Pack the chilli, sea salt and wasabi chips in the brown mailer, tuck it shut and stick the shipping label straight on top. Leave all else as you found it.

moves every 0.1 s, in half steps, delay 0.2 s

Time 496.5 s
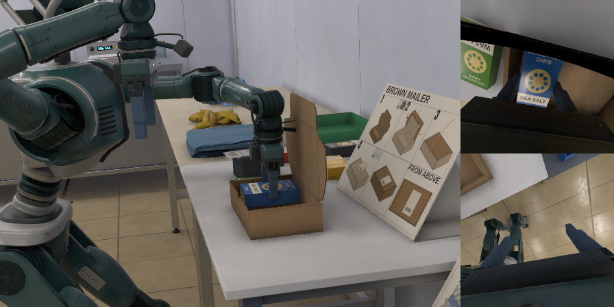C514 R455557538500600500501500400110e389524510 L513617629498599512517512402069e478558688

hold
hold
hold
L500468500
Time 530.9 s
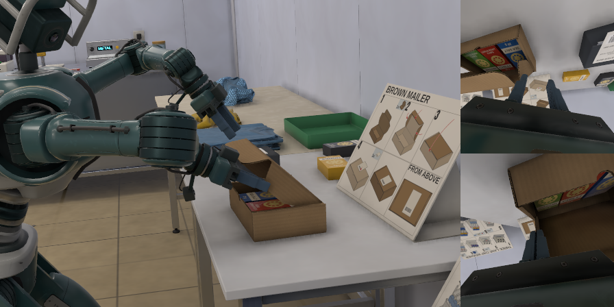C514 R510598581587547517483495598002e470553499 L496578645553585497535482592040e430534710

L531506409527564528500
L531512404527564528500
L531514404524564527500
L531514409522560526500
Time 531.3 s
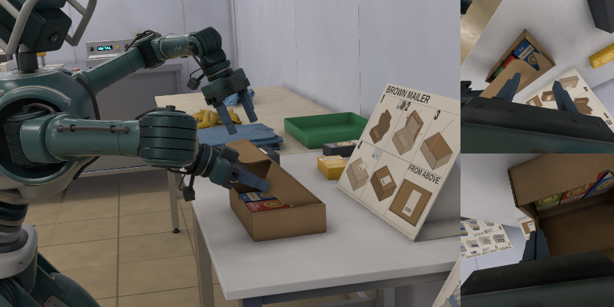C514 R510598581587547517483495598002e470553499 L502576628531595494576479561075e446531690

L525510426519548520500
L518506449514534513500
L510504476507518506500
L504502494
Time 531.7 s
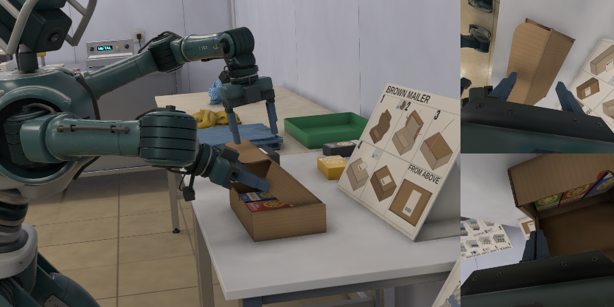C514 R510598581587547517483495598002e470553499 L508578610512599501596488524080e456533667

hold
hold
L502498499
L500500500
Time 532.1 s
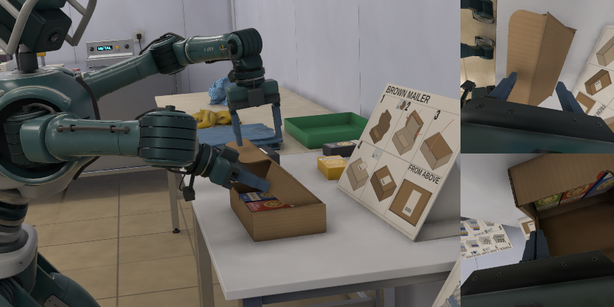C514 R510598581587547517483495598002e470553499 L509579608510599502598489519080e456533665

L497510499
R502500499500500500514 L495520498
L495520498
R497504499501500502500 L498514501
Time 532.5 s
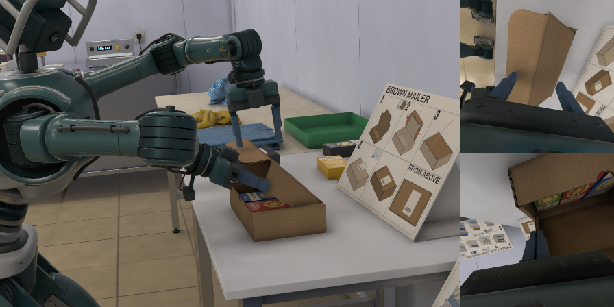C514 R510598581587547517483496598004e470553499 L508581608511599502598489519080e456534666

R484520492495496515500 L498512501
R475534476492492527500 L496512500
R489522442501492532500 L496512500
R512504415511494537500 L496512500
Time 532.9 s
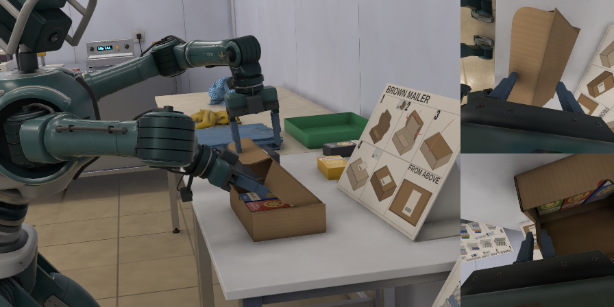C514 R507601578581556518481497598016e468553495 L508583608511599502598489519080e456535666

R549494430517492536500 L496512500501500502500
R584492467518488533500e467478473 L496514500
R608494500517484530500 L496518500499500503500e499502503
R614494524515482526500 L496520500499500503500
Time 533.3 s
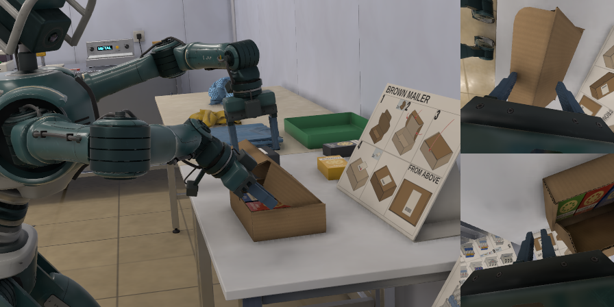C514 R514602565565571527478484596016e455551481 L507585608510599502598490519080e456536667

R610502545513482527500 L496516500499500503500
R600512562513480527500 L496518500500500504495
R576524587515480526500 L496516500500500504500
R548538608515480526500 L494514500499500503500
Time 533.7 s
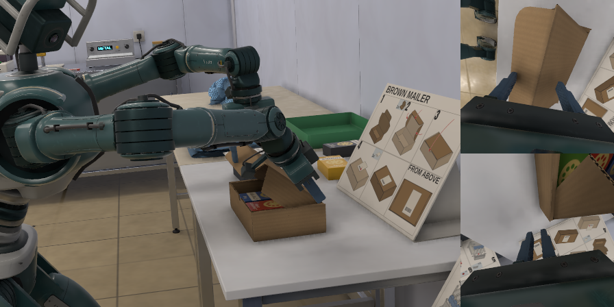C514 R540602574541580544469467589016e467548495 L505589607507600501598493519077e457537667

R524546620513480527500 L493514499499500503500
R507548621511482526500 L496512500500500504500
R482542607506488524500 L497512499
R462532585499496522500 L497512499499500503500
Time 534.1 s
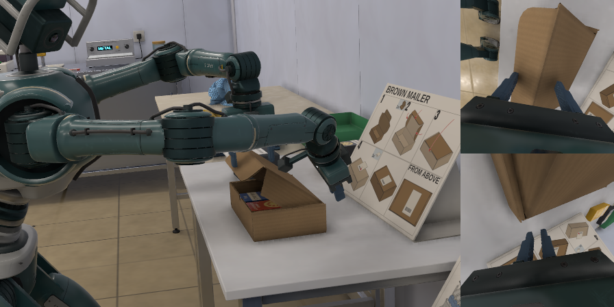C514 R548609597519580557466451580016e479558519 L504592607504600501598496519075e457539667

R454518552495500519500 L497510499499500503500
R458510524495500519500 L500510500499500503496
R474504506 L502516499
R490502502500500504500 L503520501500500500488
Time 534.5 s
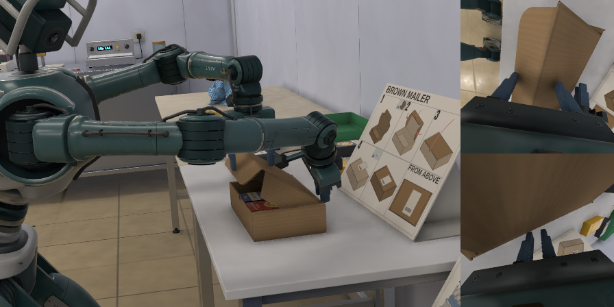C514 R540614609507583555471448581016e481560529 L504594607502600500598498519075e457540667

L507520501502502490500
L510516502503502481486
L514512503503500481500
L512512502503500486495
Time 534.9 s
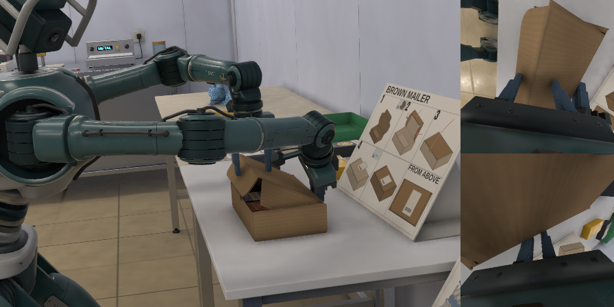C514 R538614610504583555473448581016e481560529 L505597607508600501598491518053e457541669

L505518502503500486500
L500528500503500486500
L496528502502498490500
R498504501500500500514 L496526502500498496510
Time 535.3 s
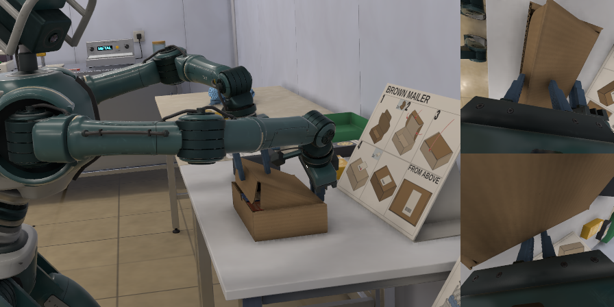C514 R538614610504583555473448581016e481560529 L505600607519598503597481518049e457541670

R503502497 L494524500
R509498485499500498500 L490520498499500503514
R520482461501500493500 L486518497499502518500
R527466436503500492500 L486520497494500533500
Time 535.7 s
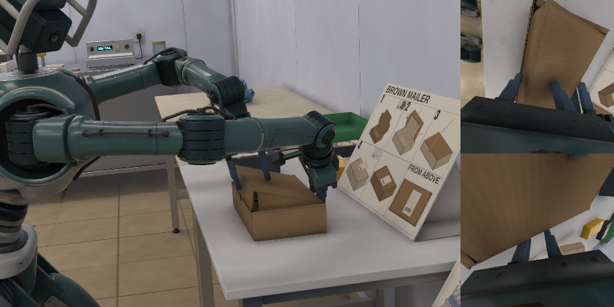C514 R539614609504583555472448581030e481560528 L503604607521598503596479519068e457542671

R527446419 L488524497494500533500
R517430411 L492524497496500521500
R507422413498500505500 L495524498
R500430422498500510500 L497522499
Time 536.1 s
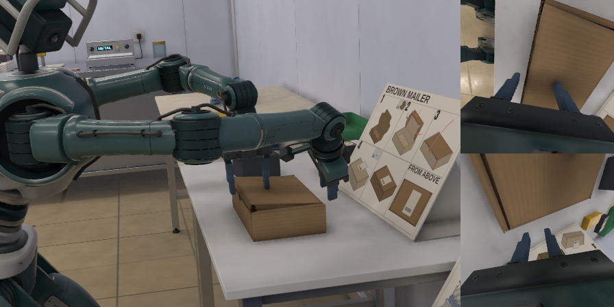C514 R544605595507582556471448580030e479557521 L502608607503600501598497519068e458546669

R498456455 L497514499
R500486485
R500500500499498503500
L497508499500502504500
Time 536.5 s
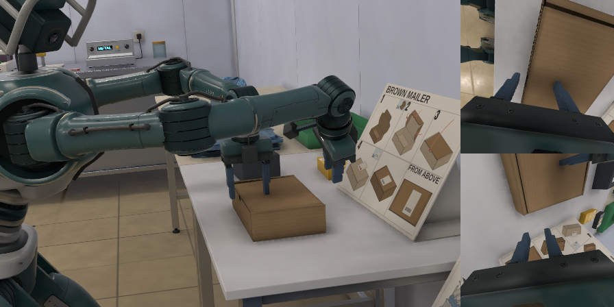C514 R544593582504583555473448581030e477551513 L501610607502600500598498519068e458548669

R501502502500500500500
hold
hold
hold
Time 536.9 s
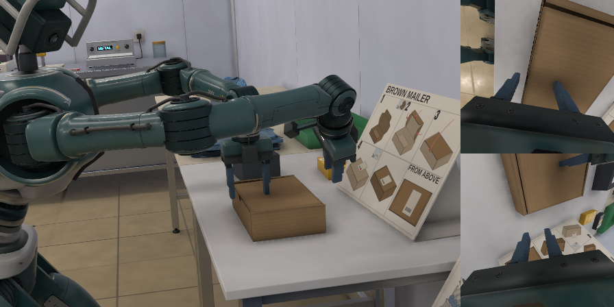C514 R544593582503583555473448581030e477551514 L501610607502600500598498519068e458548669

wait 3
R503502501
hold
hold
R502500499
L497494499
L498466501
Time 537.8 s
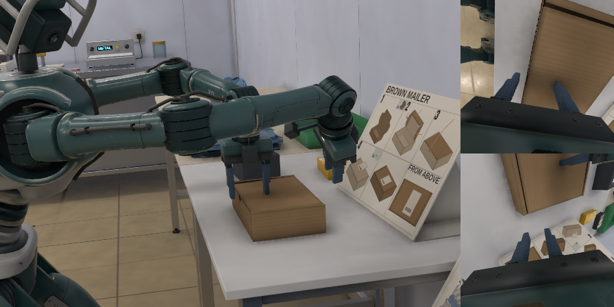C514 R544593582503583555473448581030e477551514 L501610607502600500598498519068e458548669

L496446521502500495470
L486452560506498482500
L478474592509496475500
L476492608509496470500
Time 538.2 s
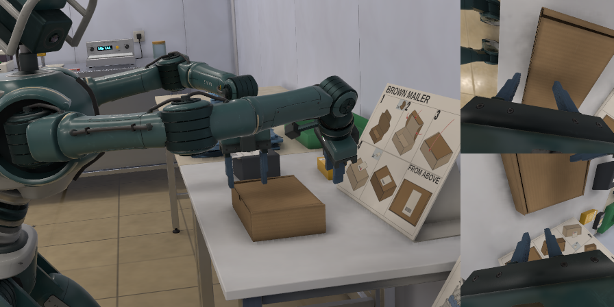C514 R544593582503583555473448581030e477551514 L500603610504600502598495519061e458545670

L474502613510496468500e442474600
L473504616512496467500e434482597
L472504614512496467500e428492593
L474504613510494468500
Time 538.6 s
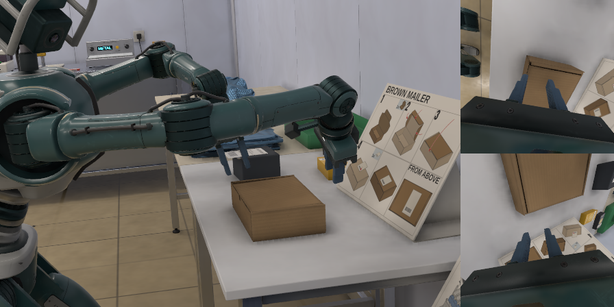C514 R544593582503583555473448581030e477551514 L494601637530595511593468520038e444537697

L473502611510494468500
L471502612512496467500
L471502612512496467500
L474500613512496467500
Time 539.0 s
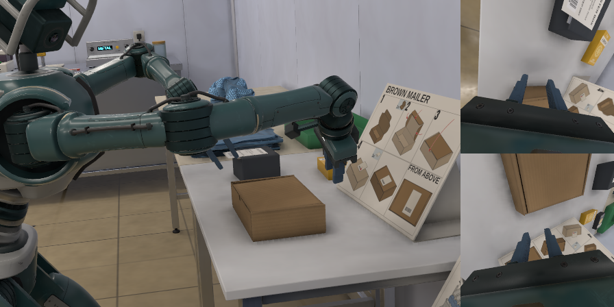C514 R544593582503583555473448581030e477551514 L489602658550585518582447520038e430539711

L475500610510496468500e379540553
L473500607510494468500
L476498593510496472500
L482498571509496479500
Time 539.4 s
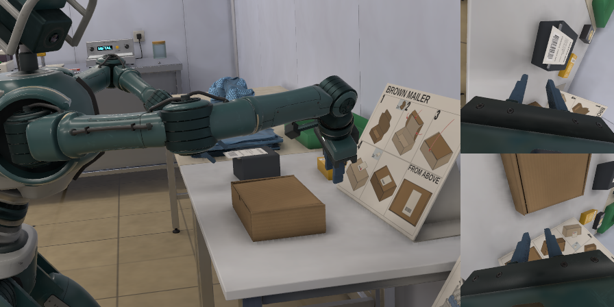C514 R544593582503583555473448581030e477551514 L482602685570566528564425517038e398549728

L489500541505498487500
L496500517
hold
hold
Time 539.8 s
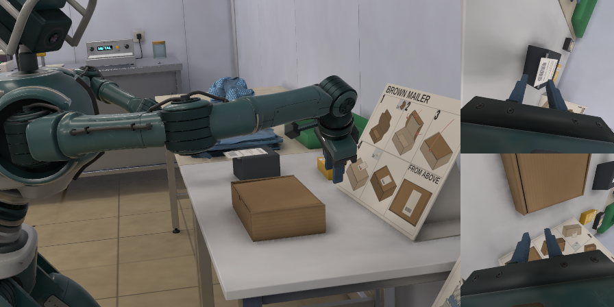C514 R544593582503583555473448581030e477551514 L479602696576557531555418515038e385555730

hold
R497500499500486496500 L514512507
R494498496499470492500 L524524511500502500492
R492500497497458488500 L530522514500504500500
R490500496498452486500 L531512511
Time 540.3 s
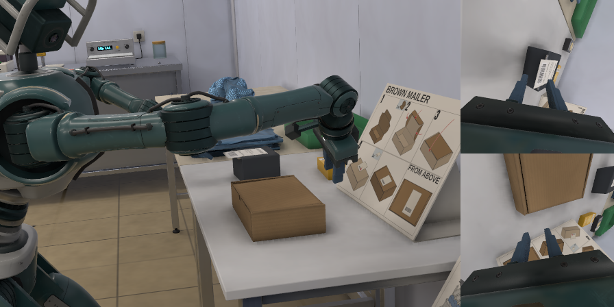C514 R544593581500583555463449578030e478552515 L482604697576557531555418514038e386555730

R489498494498448486500 L532504508
R491500493498448486500 L529502507
R490500496498448486500 L518500506
R489498494498448486500 L505500502500500500463
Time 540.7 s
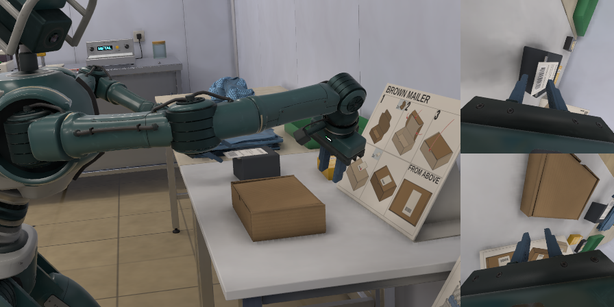C514 R542593580489585552432456558030e479552521 L489606699577557530556418514037e391554729

R491498493499448483500 L500498500
R492498492499448483500
R492500492498448486500
R492500492498448486500 L507494501
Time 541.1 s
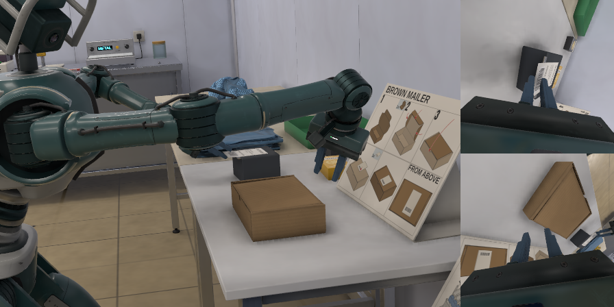C514 R540592579481587546410466527030e480552527 L488606699576557530556418514004e391554729

R493502494498448486500 L507480501
R495502493497448484500 L507458501
R494498492497448484500 L511426500e494478500
R494496490497448484500 L515410494e504472498
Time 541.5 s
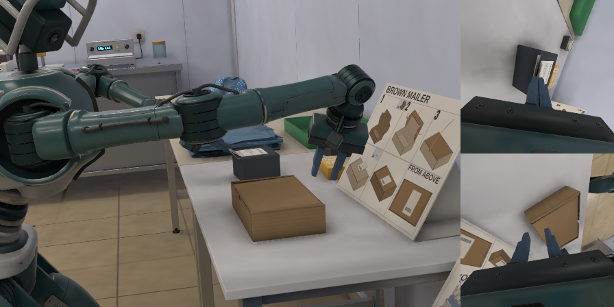C514 R538593577475590536403476490030e481551533 L490600699577557530556418514000e390553729

R494498490498448486500 L520430459e540460492
R494502492498446486500 L525460420500502500500
R494500492498448486500 L527482395
R494500492497448484500 L526494387
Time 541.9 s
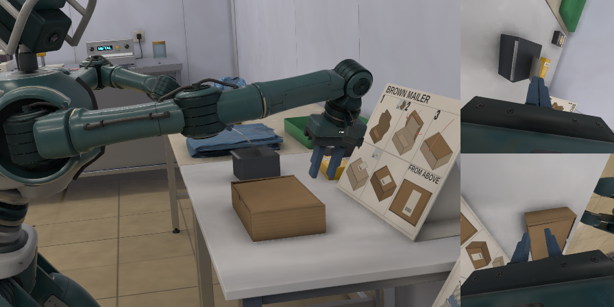C514 R537592575473593526410486458030e481549535 L493586693577557529556418514000e393548729

R496498491499448483500 L525498385500502500500e617462442
R497498493500448485500 L525500385e612466431
R496498491498448486500 L524500386500502500500e606474421
R496500491498448486500 L525500385500504500500e596480414
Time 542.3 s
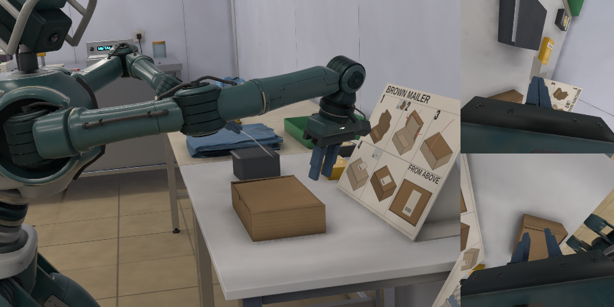C514 R536592573478597514436496424030e481547533 L500584666577557528556418513000e423537716

R497500493498448486500 L525500385
R497498493498448486500e496486480 L525500385
R498498494500448485500 L525500385500502500500
R497498493500450485500 L525500385
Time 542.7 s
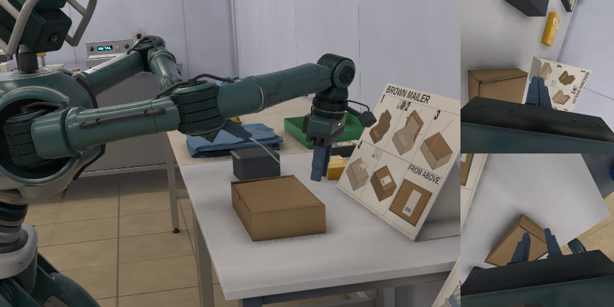C514 R535592572485599505470500405030e480545529 L505584641578557527556418512000e443534696

R500498494497450484500 L524498388500504500500
R500496494498450486500 L521500396
R498498496499460487500 L518498419
R498500496501472491500 L513500443
